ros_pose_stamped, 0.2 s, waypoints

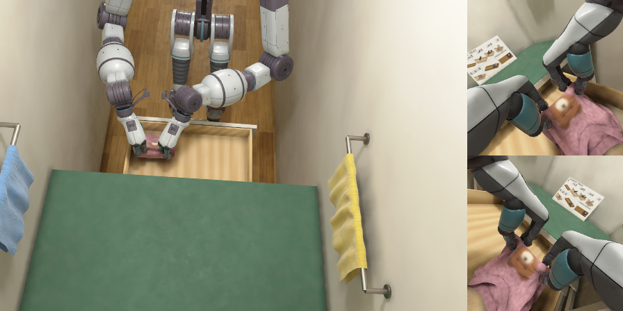R 505 -214 788, 5 8 -100, 94 33 7, 4, tips 21 44 154, 29 71 155, 5 66 155. L 508 -111 789, 5 -8 -100, -94 33 -7, 5, tips 22 -42 153, 30 -69 155, 6 -66 155. Base. Camera 1339 0 2385, -46 9 -88, -2 99 11
right_pose: {position: {x: 0.5054, y: -0.2142, z: 0.7882}, orientation: {x: -0.576, y: -0.816, z: -0.048, w: 0.005}}
right_gripper: {position: 0.0041}
right_thumb: {thumb_x: 0.0207, thumb_y: 0.0444, thumb_z: 0.1535}
right_index: {index_x: 0.0292, index_y: 0.0715, index_z: 0.1549}
right_middle: {middle_x: 0.0053, middle_y: 0.0664, middle_z: 0.1551}
left_pose: {position: {x: 0.5083, y: -0.1109, z: 0.7886}, orientation: {x: 0.575, y: -0.817, z: 0.047, w: 0.002}}
left_gripper: {position: 0.0047}
left_thumb: {thumb_x: 0.0218, thumb_y: -0.0422, thumb_z: 0.1535}
left_index: {index_x: 0.0296, index_y: -0.0688, index_z: 0.1554}
left_middle: {middle_x: 0.0058, middle_y: -0.0659, middle_z: 0.1550}
base: {forward: 0.0000, left: 0.0000, turn_left: 0.000}

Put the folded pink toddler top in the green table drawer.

right_pose: {position: {x: 0.5179, y: -0.2146, z: 0.7762}, orientation: {x: -0.576, y: -0.816, z: -0.053, w: -0.008}}
right_gripper: {position: 0.0000}
right_thumb: {thumb_x: 0.0240, thumb_y: 0.0723, thumb_z: 0.1430}
right_index: {index_x: 0.0289, index_y: 0.0534, index_z: 0.1478}
right_middle: {middle_x: 0.0068, middle_y: 0.0568, middle_z: 0.1503}
left_pose: {position: {x: 0.5218, y: -0.1102, z: 0.7766}, orientation: {x: 0.575, y: -0.817, z: 0.053, w: -0.009}}
left_gripper: {position: 0.0000}
left_thumb: {thumb_x: 0.0246, thumb_y: -0.0697, thumb_z: 0.1429}
left_index: {index_x: 0.0289, index_y: -0.0493, index_z: 0.1473}
left_middle: {middle_x: 0.0066, middle_y: -0.0564, middle_z: 0.1501}
base: {forward: 0.0001, left: 0.0000, turn_left: 0.000}
